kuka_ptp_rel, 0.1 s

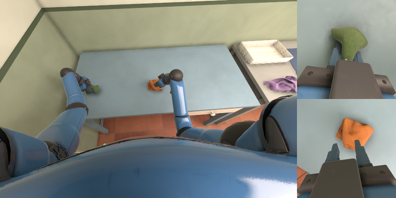R joints -4 6 112 17 -92 -29, 543 -117 914, 41 32 -85, 61 -79 0, 40. L joints 26 37 51 16 -95 -111, 593 397 817, 2 -29 -96, -100 -8 0, 24. Torso joints 676. Base. Camera 90 -7 1581, 45 -4 -89, -9 -100 0

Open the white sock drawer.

R: PTP_REL {A1 0.08, A2 -0.16, A3 0.26, A4 0.07, A5 -0.05, A6 -0.04}
L: PTP_REL {A1 0.23, A2 -1.33, A3 4.82, A4 0.58, A5 -2.41, A6 0.51}
L: GRIP(14.7)
